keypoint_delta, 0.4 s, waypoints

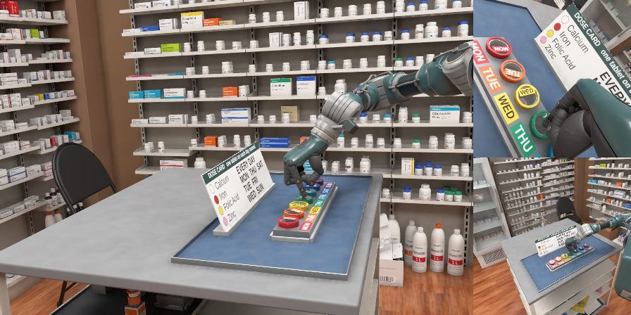R 141 330 1115, -2 100 1, -98 -1 -19, 0, tips 21 44 80, 18 42 122, 6 44 74, -10 40 66, -22 38 60. Base. Camera 379, -1 21 98, 100 5 0

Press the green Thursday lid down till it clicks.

R501491499505500502505501502t500500500i499507503m500500501r500500500l500500500 B500500500
